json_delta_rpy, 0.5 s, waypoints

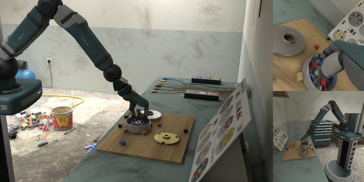R 645 6 866, -2 7 -100, 99 -11 -3, 5, tips 16 32 123, 16 60 124, 7 44 71. Base. Camera 773 -1189 1382, -11 95 -31, 99 12 0

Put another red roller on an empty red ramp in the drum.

{"arm": {"position": {"x": -1.6, "y": -0.6, "z": 27.2}, "rotation": {"roll": -3.0, "pitch": -1.2, "yaw": 4.2}, "grip": 0.16, "thumb": {"thumb_x": -1.4, "thumb_y": -11.5, "thumb_z": 1.4}, "index": {"index_x": -1.4, "index_y": 13.1, "index_z": 1.6}, "middle": {"middle_x": 0.1, "middle_y": -0.2, "middle_z": 2.1}}}
